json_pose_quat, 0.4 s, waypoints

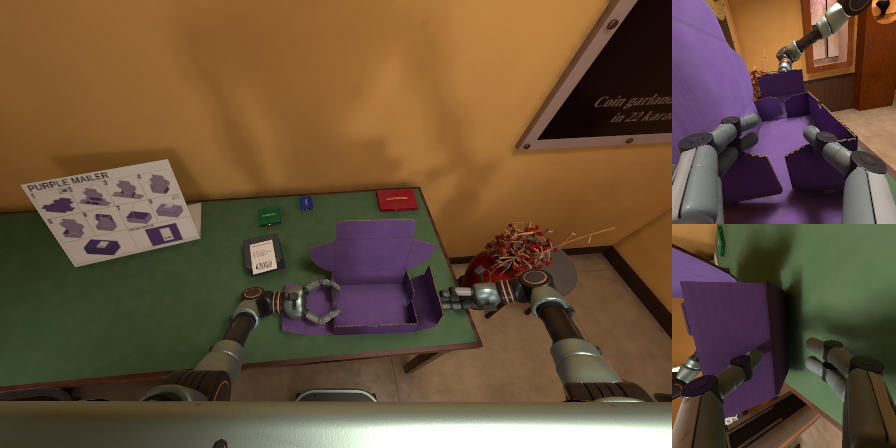R 409 -319 70, 9 82 -57, 1 -57 -82, 47, tips 0 -33 146, 12 32 147, -12 32 147. L 396 0 88, 4 -100 -3, -98 -3 -21, 49, tips 0 30 144, 12 -35 146, -12 -36 146. Base. Head 0 53. Camera 126 -1 817, 60 0 -80, 0 -100 0
{"right": {"position": [0.409, -0.319, 0.070], "rotation": [0.462, -0.886, 0.015, -0.042], "gripper": 0.047, "thumb": [0.000, -0.033, 0.146], "index": [0.012, 0.032, 0.147], "middle": [-0.012, 0.032, 0.147]}, "left": {"position": [0.396, 0.000, 0.088], "rotation": [0.425, 0.461, -0.550, 0.551], "gripper": 0.049, "thumb": [0.000, 0.030, 0.144], "index": [0.012, -0.035, 0.146], "middle": [-0.012, -0.036, 0.146]}, "base": [0.000, 0.000, 0.000], "head": [0.001, 0.924]}

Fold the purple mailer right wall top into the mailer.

{"right": {"position": [0.411, -0.316, 0.070], "rotation": [0.461, -0.886, 0.015, -0.042], "gripper": 0.048, "thumb": [0.000, -0.034, 0.146], "index": [0.012, 0.031, 0.147], "middle": [-0.012, 0.031, 0.147]}, "left": {"position": [0.393, 0.001, 0.082], "rotation": [0.424, 0.462, -0.552, 0.550], "gripper": 0.056, "thumb": [0.000, 0.037, 0.145], "index": [0.012, -0.036, 0.146], "middle": [-0.012, -0.035, 0.146]}}
